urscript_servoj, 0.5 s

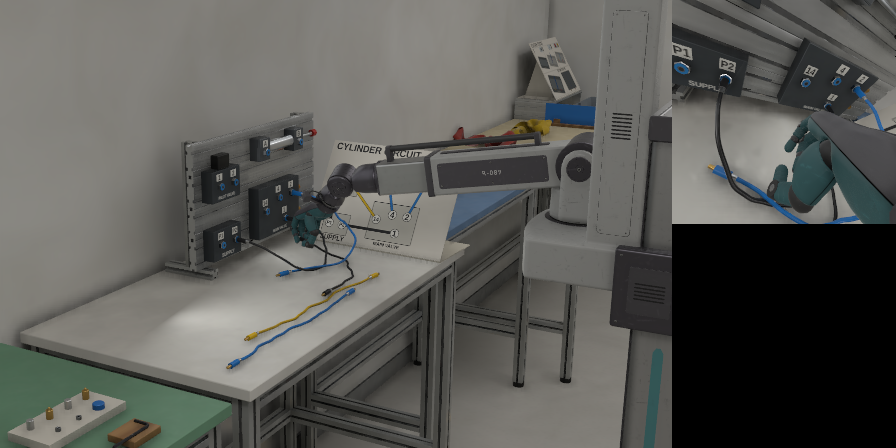R joints -6 81 107 -19 -45 51, 753 51 60, 12 18 -98, 85 -52 1, 7, tips 17 29 104, 18 66 105, 6 36 87, -9 32 78, -18 32 70. Torso joints 697. Base. Camera -457 2199 809, 44 -86 -27, -89 -46 0
servoj([-0.1041, 1.4074, 0.107, -0.3380, -0.7859, 0.8925])
rq_move(237)
set_thumb([0.017, 0.029, 0.104])
set_index([0.018, 0.066, 0.105])
set_middle([0.006, 0.036, 0.087])
set_ring([-0.009, 0.032, 0.078])
set_little([-0.018, 0.032, 0.070])
set_torso([0.697])
set_base([0.000, 0.000, 0.0000])

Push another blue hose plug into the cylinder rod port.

servoj([0.0322, 1.3641, 0.038, -0.0132, -0.6828, 0.3986])
set_index([0.018, 0.065, 0.105])
set_little([-0.018, 0.033, 0.070])
set_base([0.000, 0.000, 0.0001])
